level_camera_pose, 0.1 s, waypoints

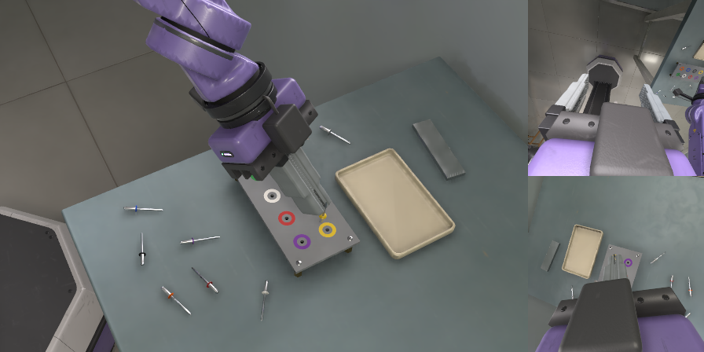R 49 570 384, 52 80 -32, -58 6 -81, 1. L -115 342 766, 0 100 0, 47 0 -88, 94. Camera 1499, 0 81 59, 100 0 0
R512643346552580468442506419001 L471585442500600500547500412094

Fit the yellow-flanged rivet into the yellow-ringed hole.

R514646347557574464447500415000 L471585441
